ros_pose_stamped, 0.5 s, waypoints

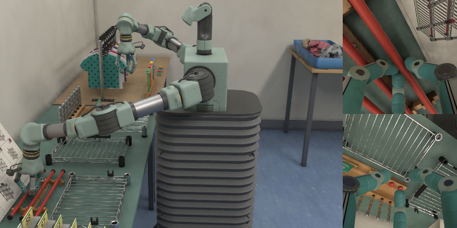R 401 -332 315, 0 0 -100, 0 100 0, 30, tips 0 -23 147, 20 12 147, -20 12 147. L 673 370 26, 15 0 -99, 99 0 15, 7, tips 0 16 147, 7 -7 144, -7 -7 144. Base. Camera 76 1708 850, 5 -94 -35, -100 -5 0
right_pose: {position: {x: 0.4008, y: -0.3320, z: 0.3146}, orientation: {x: 0.000, y: -1.000, z: -0.001, w: 0.001}}
right_gripper: {position: 0.0302}
right_thumb: {thumb_x: 0.0000, thumb_y: -0.0232, thumb_z: 0.1469}
right_index: {index_x: 0.0199, index_y: 0.0115, index_z: 0.1470}
right_middle: {middle_x: -0.0199, middle_y: 0.0115, middle_z: 0.1470}
left_pose: {position: {x: 0.6733, y: 0.3705, z: 0.0258}, orientation: {x: 0.706, y: 0.704, z: 0.055, w: 0.054}}
left_gripper: {position: 0.0073}
left_thumb: {thumb_x: 0.0000, thumb_y: 0.0162, thumb_z: 0.1466}
left_index: {index_x: 0.0066, index_y: -0.0067, index_z: 0.1437}
left_middle: {middle_x: -0.0066, middle_y: -0.0067, middle_z: 0.1436}
base: {forward: 0.0000, left: 0.0000, turn_left: 0.000}

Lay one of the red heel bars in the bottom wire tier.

right_pose: {position: {x: 0.4008, y: -0.3321, z: 0.3146}, orientation: {x: 0.000, y: -1.000, z: -0.001, w: 0.001}}
right_gripper: {position: 0.0297}
right_thumb: {thumb_x: 0.0000, thumb_y: -0.0238, thumb_z: 0.1469}
right_index: {index_x: 0.0198, index_y: 0.0112, index_z: 0.1471}
right_middle: {middle_x: -0.0198, middle_y: 0.0111, middle_z: 0.1471}
left_pose: {position: {x: 0.6549, y: 0.3361, z: 0.0706}, orientation: {x: 0.706, y: 0.705, z: 0.052, w: 0.050}}
left_gripper: {position: 0.0000}
left_thumb: {thumb_x: 0.0000, thumb_y: 0.0045, thumb_z: 0.1412}
left_index: {index_x: -0.0002, index_y: 0.0002, index_z: 0.1388}
left_middle: {middle_x: 0.0003, middle_y: 0.0003, middle_z: 0.1386}
base: {forward: 0.0002, left: 0.0000, turn_left: 0.000}
